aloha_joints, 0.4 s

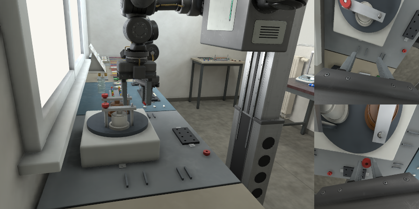R joints 89 2 -120 107 -62 -9 -12, 404 -44 157, 0 0 -100, 42 -91 0, 24. L joints 102 23 -121 111 -62 1 -88, 475 184 240, 0 0 -100, -99 -11 0, 60. Torso joints 892. Base. Camera 554 829 454, -21 -92 -33, -98 21 4
[1.773, 0.406, -2.105, 1.942, -1.084, 0.013, -1.541, 0.54, 1.554, 0.028, -2.087, 1.864, -1.078, -0.162, -0.208, 0.22, 0.892, 0.000, 0.000, 0.000]

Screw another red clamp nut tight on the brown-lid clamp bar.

[1.790, 0.603, -2.119, 2.175, -1.123, -0.081, -0.938, 0.54, 1.674, 0.061, -2.070, 1.805, -1.067, -0.010, -0.578, 0.14, 0.894, 0.000, 0.000, 0.000]
